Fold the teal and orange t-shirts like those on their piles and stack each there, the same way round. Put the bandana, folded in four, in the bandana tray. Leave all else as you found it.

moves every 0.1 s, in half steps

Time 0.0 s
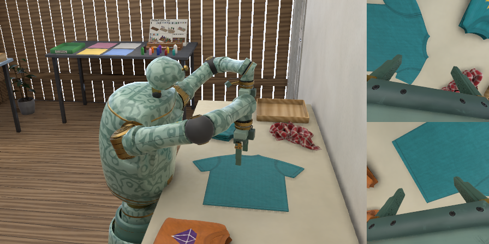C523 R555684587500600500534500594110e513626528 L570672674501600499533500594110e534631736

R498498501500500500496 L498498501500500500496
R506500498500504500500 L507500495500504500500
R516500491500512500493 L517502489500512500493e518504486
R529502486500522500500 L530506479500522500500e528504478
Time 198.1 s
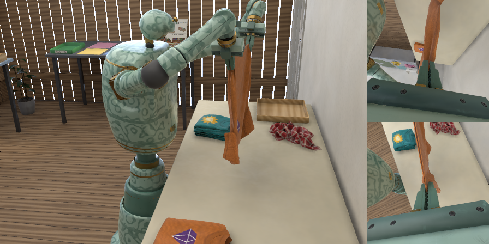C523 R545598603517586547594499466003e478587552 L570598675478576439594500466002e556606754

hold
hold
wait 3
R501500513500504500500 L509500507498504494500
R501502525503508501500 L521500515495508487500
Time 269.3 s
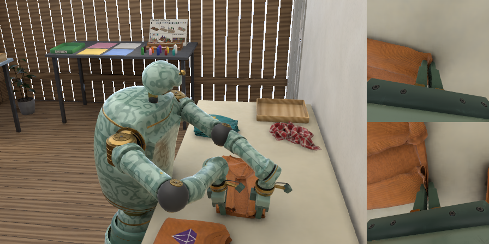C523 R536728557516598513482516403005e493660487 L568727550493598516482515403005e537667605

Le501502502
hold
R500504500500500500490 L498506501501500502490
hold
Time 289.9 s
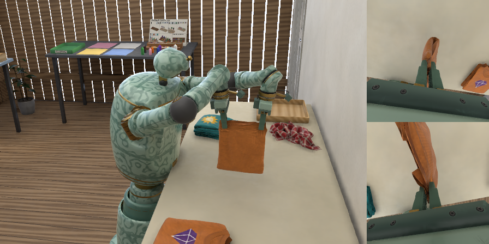C523 R541663613514599498481501402007e500618551 L576662608490599502481500402006e553632669

hold
hold
R494498502500494500500 L497498508500494500500
R490496502500486500500 L492496518500486500500
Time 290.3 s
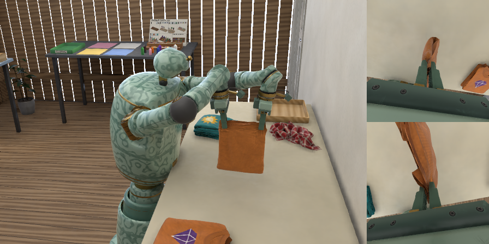C523 R541663613514599498483500401007e500618551 L576662609490600502483500402006e554632671

R487494501502480499500 L490496528500478500500
R485494500502474499500 L488494535501474502500
R485496500500472500500 L484494536501472502500
R486496501501472502500 L483496537501472502500
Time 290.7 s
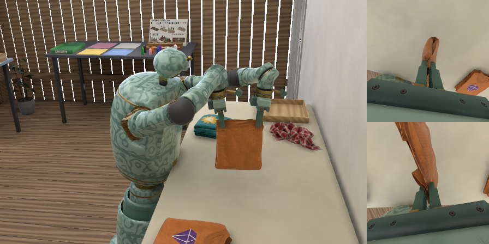C523 R538663613514599501501501400007e498618549 L574661615490599499501499400006e560630682

R486494501501472502500 L483496537501472502500
R486494501500472500500 L483494537503472501500
R487496501500472500500 L482494535502470499500
R488496503500472500500 L479494534500470500500
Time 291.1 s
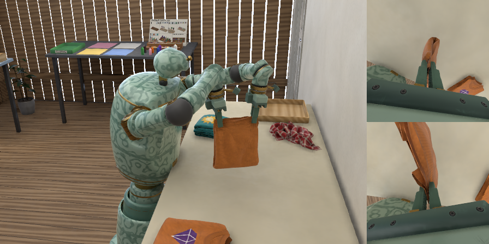C523 R535662613513599504522501402007e496619548 L570661623490600498522500402006e564628693

R491496504500472500500 L479496534501472502500
R493496503500472500500 L478494532501472502500
R493496503500472500500 L478496530500472500500
R493496503500470500500 L478496530500472500500e505494539
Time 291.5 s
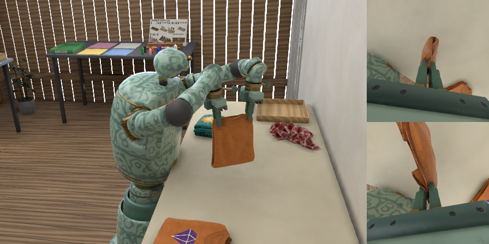C523 R534661614512599506541501409007e495619547 L566660630491599495541499409006e565625702

R493498503500470500500 L476494531501470502500
R494498502500472500500 L476496531501470502500
R495496504500472500500 L475496529502472499500
R494496507500472500500 L473496530502472499500
